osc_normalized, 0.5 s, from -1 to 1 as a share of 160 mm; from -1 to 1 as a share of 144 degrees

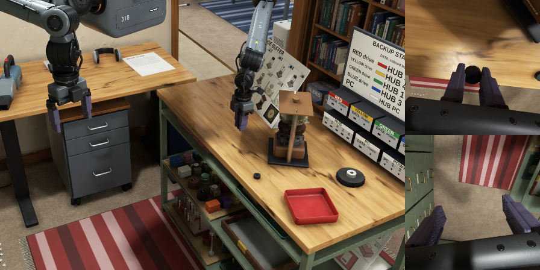R 299 -463 394, 0 0 -100, 0 100 0, 94. L 396 232 114, 0 0 -100, 91 -40 0, 26. Base. Camera 1325 -1101 1099, -54 64 -54, 75 66 3

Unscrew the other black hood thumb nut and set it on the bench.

[0.000, 0.000, 0.000, 0.000, 0.000, 0.000, -1.00, -0.035, -0.043, -0.542, -0.002, 0.003, -0.199, 1.00, 0.000, 0.000, 0.000]
